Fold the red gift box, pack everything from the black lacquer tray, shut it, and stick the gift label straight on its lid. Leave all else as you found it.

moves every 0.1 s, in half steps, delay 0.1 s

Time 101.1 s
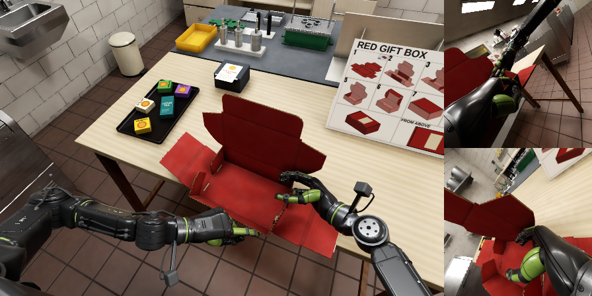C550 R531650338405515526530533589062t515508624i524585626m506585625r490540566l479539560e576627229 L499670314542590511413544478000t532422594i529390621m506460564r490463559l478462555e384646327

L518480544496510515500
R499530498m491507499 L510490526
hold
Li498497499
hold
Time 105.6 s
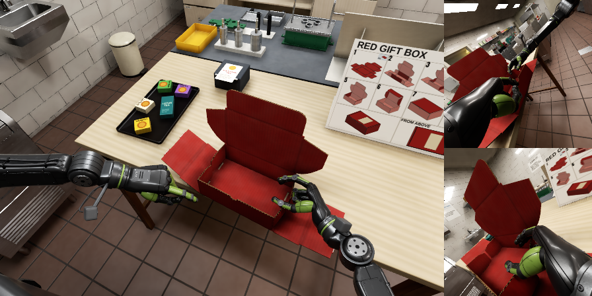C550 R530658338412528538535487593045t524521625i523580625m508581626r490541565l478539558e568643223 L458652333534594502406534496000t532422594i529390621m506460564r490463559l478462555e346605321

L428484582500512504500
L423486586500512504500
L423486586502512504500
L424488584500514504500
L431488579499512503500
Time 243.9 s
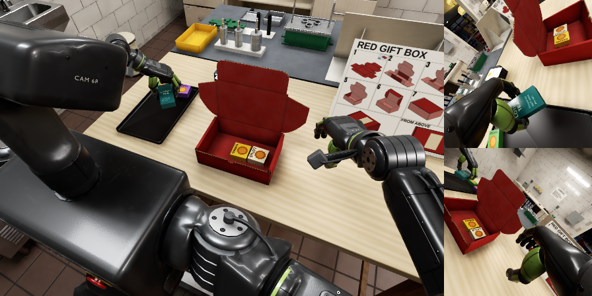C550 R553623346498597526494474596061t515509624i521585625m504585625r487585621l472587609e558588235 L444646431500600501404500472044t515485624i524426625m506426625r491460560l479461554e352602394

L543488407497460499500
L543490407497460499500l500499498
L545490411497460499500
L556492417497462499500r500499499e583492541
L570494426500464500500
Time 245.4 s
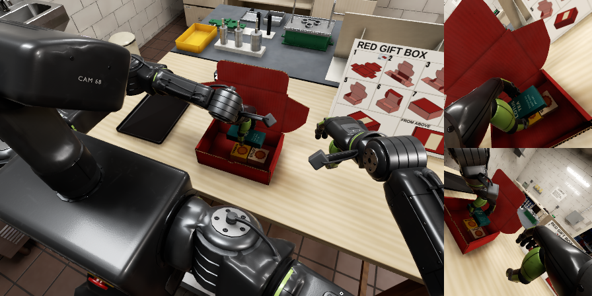C550 R553623345498597526494474596061t515509624i521585625m504585625r487585621l472587609e558587235 L512648382499600499460499408044t515485624i524426625m506426625r490457556l478458551e433602397

Lt501480497
L496498500
hold
hold
L498540501t501481497i499511498m500508498e505518496
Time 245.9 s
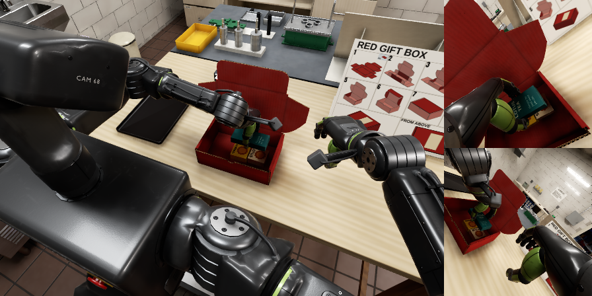C550 R553623346498597526494474596061t515509624i521585625m504585625r487585621l472587609e558587235 L513650382500600500461500408044t515485625i524426625m506426625r490457556l478458551e435603396

L498576501i499510498e502538495
L497576499t501482497m500507498e499550494
L497552499e498552492
L496528500e499536494
L496506500
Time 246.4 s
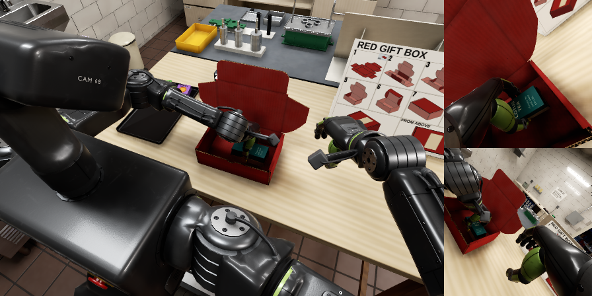C550 R553623346498597526494474596061t515509624i521585625m504585625r487585621l472587609e558588235 L514665382500600500461500408044t514486624i524426625m506426625r490457556l478458551e435613395

hold
Lt501480497m500508498
Lt501484498i499508499m500506499
Lt500495500i500503500m500502500
Lt500501500i500499500m500499500
Lt500503500i500497500m500497500
Lt500504500i500494500m500494500
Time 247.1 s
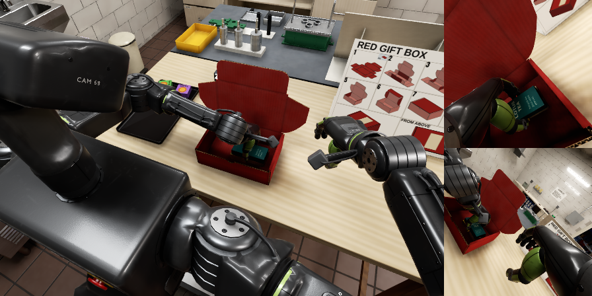C550 R553623345498597526494474596061t515509624i521585625m504585625r487585621l472587609e558588235 L514665382500600500461500408046t514487625i524426625m506426625r490457556l478458551e434614395

Lt501509500i500486500m500486500r500502504l500501503
Lt501507500i500485500m500485500r500501503
Lt501502500i500485500m500490500r500502507l501502506
Li500496500m500499500l501501503
Li500502500m500503500r500500504l500500502
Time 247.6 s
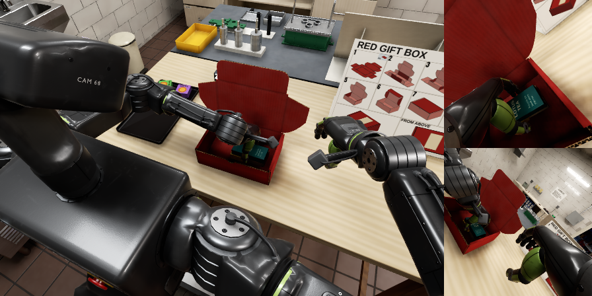C550 R553623346498597526494474596061t515509624i521585625m504585625r487585621l472587609e558588235 L513666382500600500461500408069t515495625i524411625m506411625r490459560l478460554e434614395

Li500504500r500500502l500500502
Lt500499500i500503500r500500502
hold
L497490499t500502500i500498500m500497500r500500502l500500502
L498448501
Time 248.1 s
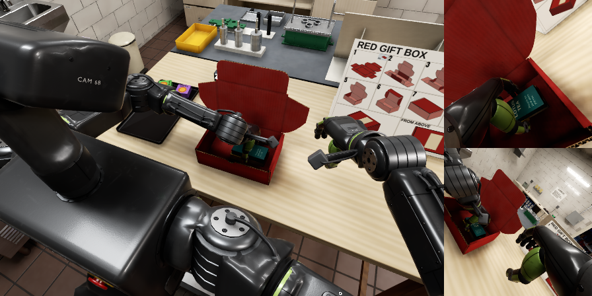C550 R553623346498597526494474596061t515509624i521585625m504585625r487585621l472587609e558588235 L513666382500600500461500408065t515493625i524413625m506413625r490459565l478461558e434614395

L492406502
L464410508500498500500l501500501
L431436518t500501500e450466530
L401466528500496500500e420480537
L382484535e397472539
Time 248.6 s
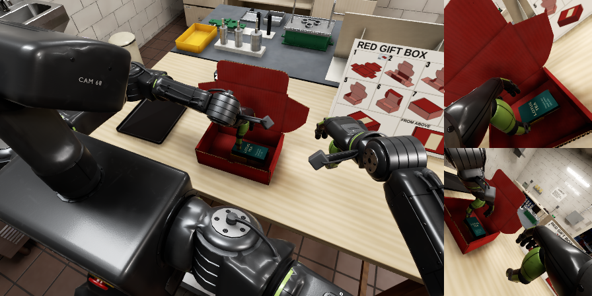C550 R553623345498597526494474596061t515509624i521585625m504585625r487585621l472587609e558588235 L506649384500600500462500408069t515495625i524411625m506411625r490459566l479461560e429606399

Re499502498 L374494533498496501500e386470535
L373496534e378484523
Re500506500 L378494536499496503500e376494513
L386492544e371492502
L406498559498496501500e379498491
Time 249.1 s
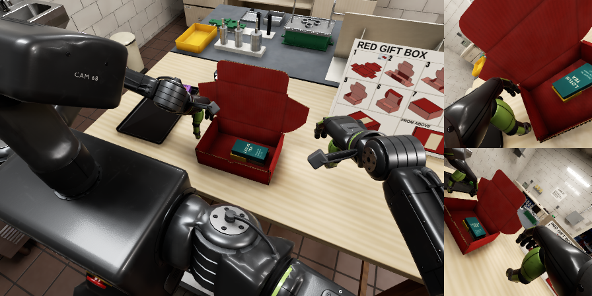C550 R553623346498597526494474596061t515509624i521585625m504585625r487585621l472587609e558587235 L474646394501600501465501406070t515496625i524411625m506411625r490459566l479461560e397601407

L425498581500494500500e398500483
L446502604501494502500e419510482
L465504620501494502500
L473504629500494500500
L477504632502492499500
